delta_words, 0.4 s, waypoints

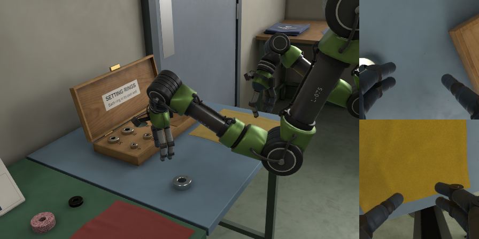R 267 542 1182, 0 100 0, 75 0 66, 44, tips 0 -31 145, 12 30 147, -12 31 147. L -86 550 953, -1 100 1, -37 -1 93, 64, tips 0 41 145, 12 -41 146, -12 -41 146. Base. Camera 625, -2 43 90, 100 6 0

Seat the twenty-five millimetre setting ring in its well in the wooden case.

R right 0 close 1t500501500i500500500m500499500 L right 55 down 10 near 80 tipright 1 open 1t500500500i500500500m500500500 B500500500
